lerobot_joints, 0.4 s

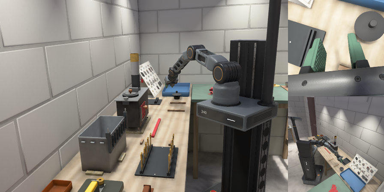R joints 106 68 57 -21 12 -155, -153 -698 138, -26 -64 -72, -93 37 0, 40. Torso joints 585. Base. Camera 1199 808 594, -57 -78 -26, -80 60 -4
{"j1.pos": 105.8, "j2.pos": 67.6, "j3.pos": 57.0, "j4.pos": -21.0, "j5.pos": 12.5, "j6.pos": -155.1, "grip.pos": 43, "t1.pos": 584.6, "forward.pos": 0.0, "left.pos": 0.0, "turn_left.pos": 0.0}

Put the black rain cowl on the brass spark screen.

{"j1.pos": 105.8, "j2.pos": 67.6, "j3.pos": 57.1, "j4.pos": -21.3, "j5.pos": 12.4, "j6.pos": -154.9, "grip.pos": 43, "t1.pos": 584.6, "forward.pos": -94.5, "left.pos": -1.6, "turn_left.pos": 1.9}
